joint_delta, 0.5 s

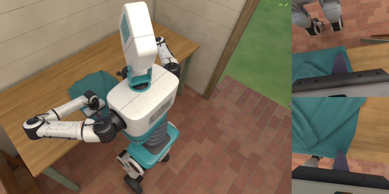R joints 83 41 -103 131 -107 80 -86, 304 -134 14, 1 0 -100, -3 -100 0, 0. L joints 86 42 -106 130 -105 78 -92, 313 143 14, 1 -1 -100, 3 100 0, 0. Torso joints 339. Base. Camera -301 388 1053, 39 -46 -79, -74 -67 2

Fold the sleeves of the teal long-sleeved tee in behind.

R554514520516565513490515 L535507530518555527499515 T498 B500500500
